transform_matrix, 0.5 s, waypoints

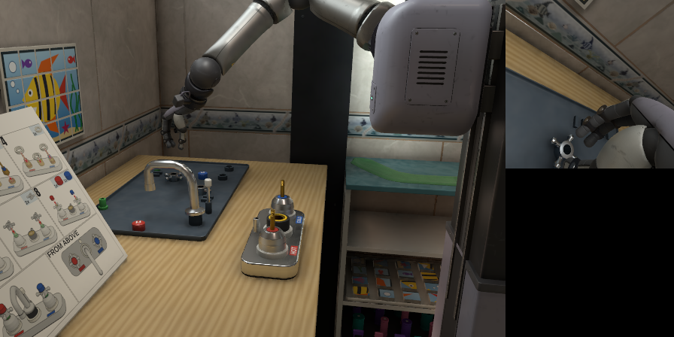R 572 -211 116, -1 1 -100, 88 -48 -1, 22, tips 13 22 105, 20 57 106, 5 57 106, -8 34 55. Base. Camera 183 861 396, 17 -94 -29, -98 -18 1
matrix: 0.482 0.876 -0.006 0.572 0.876 -0.482 0.007 -0.211 0.003 -0.009 -1.000 0.116; gripper: 0.022; thumb: 0.013 0.022 0.105; index: 0.020 0.057 0.106; middle: 0.005 0.057 0.106; ring: -0.008 0.034 0.055
base: 0.000 0.000 0.000

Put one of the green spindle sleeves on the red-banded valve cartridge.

matrix: 0.316 0.949 -0.001 0.669 0.949 -0.316 0.003 -0.322 0.003 -0.002 -1.000 0.088; ring: -0.008 0.034 0.056
